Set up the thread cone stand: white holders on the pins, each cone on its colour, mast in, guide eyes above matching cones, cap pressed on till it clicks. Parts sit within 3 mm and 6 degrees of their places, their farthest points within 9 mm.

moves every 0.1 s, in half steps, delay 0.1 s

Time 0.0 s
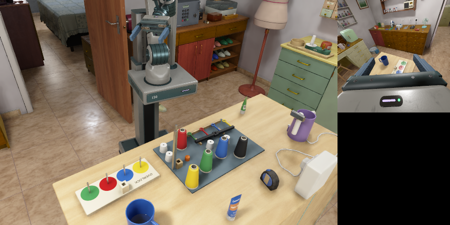C536 R480583480464532412409508540110e478548615

hold
R500494500
R500482500e500482500
R500464500e500464500
R500450500e500452500
R500446500e498454502
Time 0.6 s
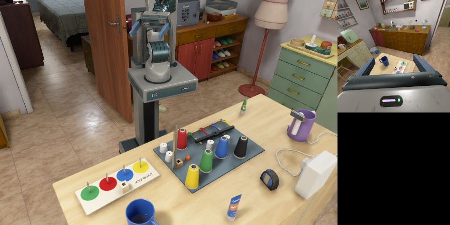C536 R480578480464532412409508540110e478545615

R500448500e498456500
R500454500e500456500
R500462500e502456500
R500474500e502458498
Re502478498
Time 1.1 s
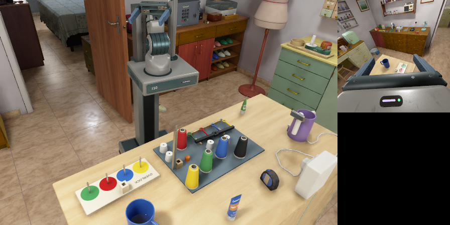C536 R480566480464532412409508540110e478533615

hold
hold
hold
hold
hold
B508500506
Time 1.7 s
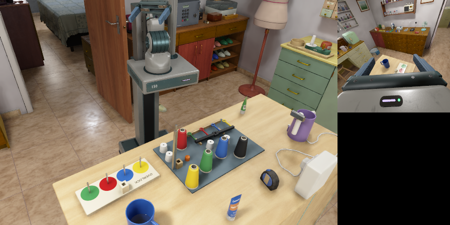C536 R480565480464532412409508540110e478531615

B522500515
B535501524
B535501524
B523500516
hold
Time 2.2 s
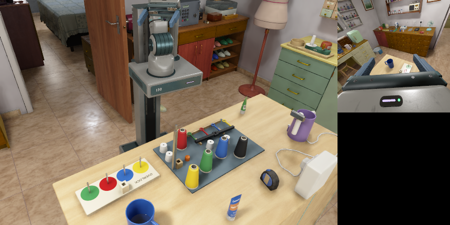C536 R493566468469532411407508535110e483531602

hold
hold
hold
hold
hold
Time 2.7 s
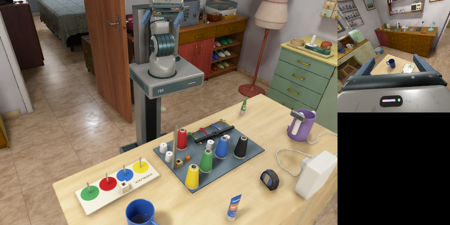C536 R493565468469532410407508535110e483531603

hold
hold
R512520499504496500460
R528544500510494501460
R546572500518490500460
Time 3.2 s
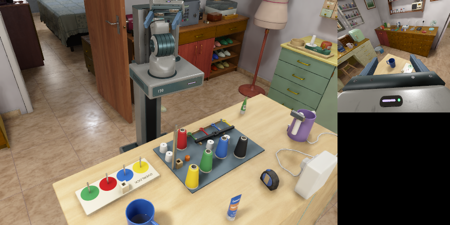C536 R494568468471534411406507533076e483531602

R558588501522486500478
R562600501524484500500
R564600501524484500500
R564602501526484500500
R566602502526482500500
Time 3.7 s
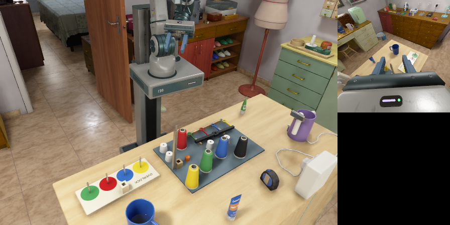C536 R509591468481550416403502523048e486527593

R564602503526482500500
R564600503526484500500
R564600503526484498500
R564600503524484498500
R564600503524484500500
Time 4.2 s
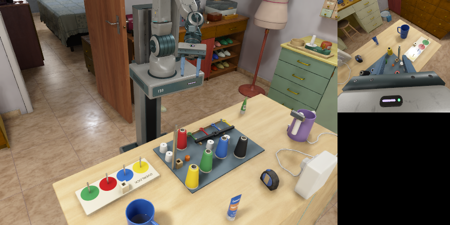C536 R525616469492568427400498509048e494524576

R564600503524484500500
R564600503526484500500
R560602505526484500500
R556602507526482500500
R552604506524482500500
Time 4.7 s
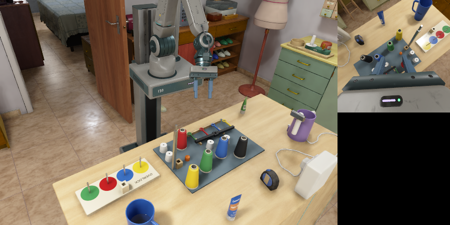C536 R541642470501582443400497495048e508526554

R546604506524484498500
R540602505522486498500
R528590502514492499500
R520580502e549542442
R516576501e526544430
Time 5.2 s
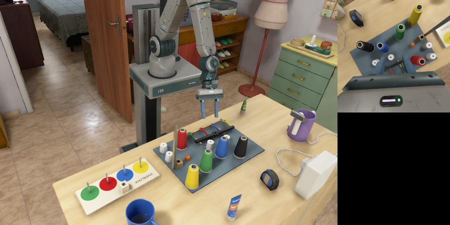C536 R551669471507591459401500483048e525538530

R512582499500500500500e505552412
R510584497
R510584499
R506572501
R502554500
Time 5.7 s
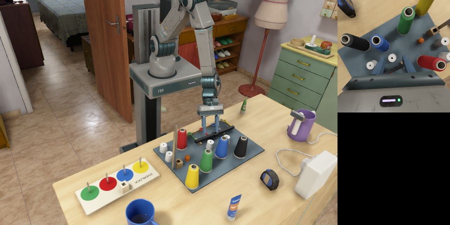C536 R554689471506591459401499483048e526552509

R500532500
R500514502
hold
hold
hold
hold
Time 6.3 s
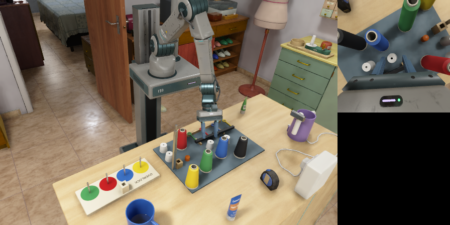C536 R554694471507591459401500483048e526556505

R506514501
R512532503
R512546503
R506548501
R500542500
R500534500
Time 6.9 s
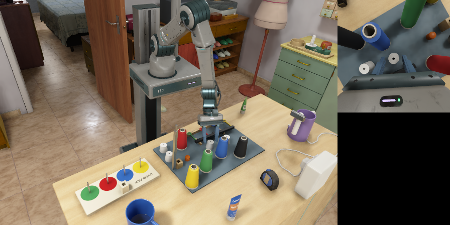C536 R556701472507591459401499483048e528564499

R500520500
hold
hold
hold
R500498500500498500481
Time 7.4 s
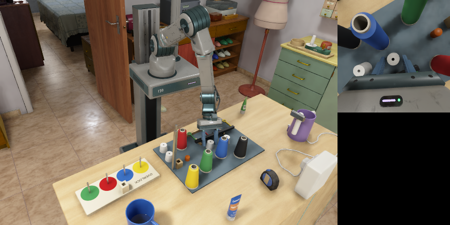C536 R556706472507591459401500483048e528568496

hold
hold
R500500500
R500500500500502500493
R500500500500502500504
hold
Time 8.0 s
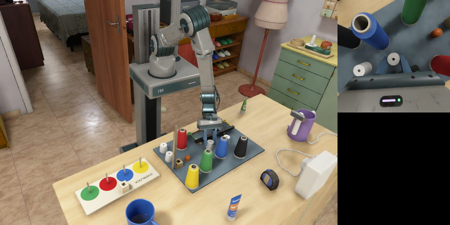C536 R556706472507591459401500483034e528568496

hold
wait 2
R500476500
R498448500
R490416497
R478400496
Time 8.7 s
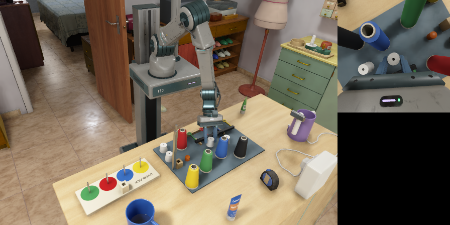C536 R556699471507591459401500483034e527563499

R457398488500502500500
R435408482500506500500
R414430477500516500500
R400450471500524500500
R390474471500526500500
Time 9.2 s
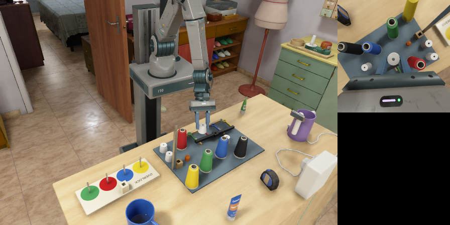C536 R538676467503591458400500492034e517542519

R386490466500524500500
R382502466500522500500
R384504466500522500500
R387506464500522502500
R387504460500522502500
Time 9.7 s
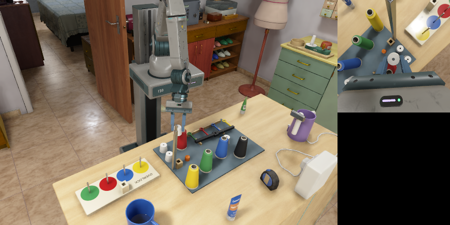C536 R509676459495591458401500513034e502541516

R389506455500522500500
R390506453500522500500
R394504447500522500500
R396504443500522500500
R399504439500522500500
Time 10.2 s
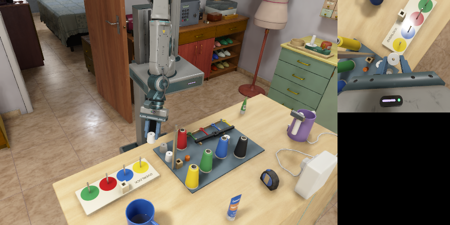C536 R484677448488591460404500529034e496544511

R401506437500520502500
R405504432498520502500e524544454
R408504428498522502500e522554450
R408504426500522500500
R410506424500520500500
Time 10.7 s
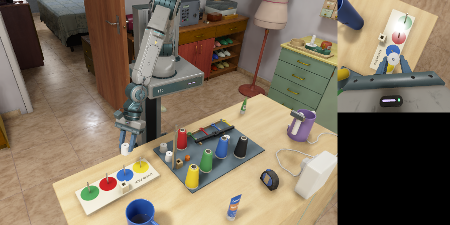C536 R459678431481591463412500547034e500554501

R414506420500518500500
R414506421500516502500
R414508422500516502500
R418512429498516502500
R431514440498518500500
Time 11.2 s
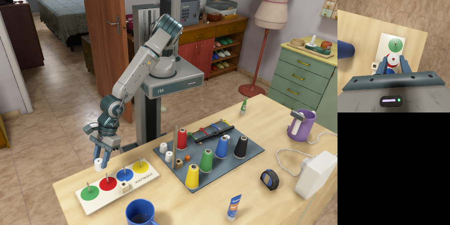C536 R438680411475591467420499560034e502575486

R450516456498518500500
R472516474498514500500
R487518489
R496516498
R498514500
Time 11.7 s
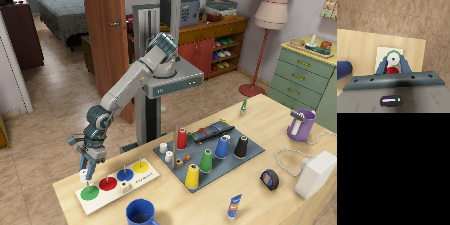C536 R428684403472591469427500568034e497590480

R500510500
hold
hold
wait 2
R506504499502500502500
R510510497
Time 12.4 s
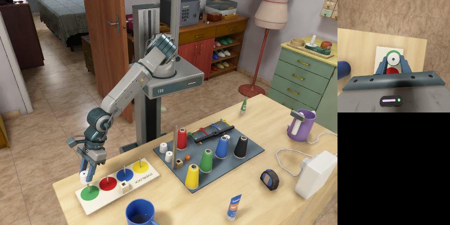C536 R428686403472591469427500568034e497591479

R510516497502500502500
R504520500
R500526502
R500534500
R500546500e487524493
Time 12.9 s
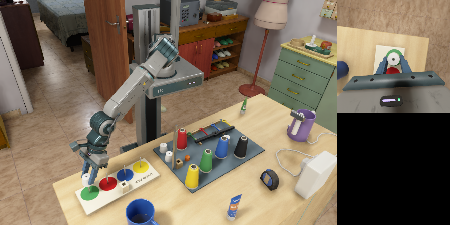C536 R429690403470591470427499568034e498594478

R500552500
R500548500
R500538500
R502526500
R502518500
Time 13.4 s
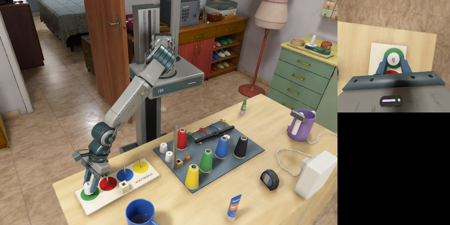C536 R429702403471591470427499568034e496601477

R500510500
R500504500
hold
hold
R500500500500500500513
hold
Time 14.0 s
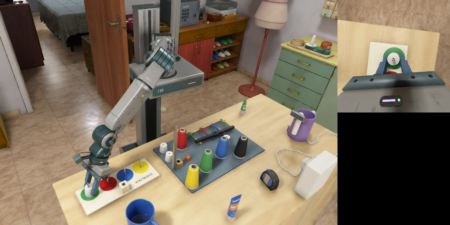C536 R429704403470591470427499568035e495603476

R500500500
hold
R502486502
R504464504
R517438513500496500500
R539424531502492500500
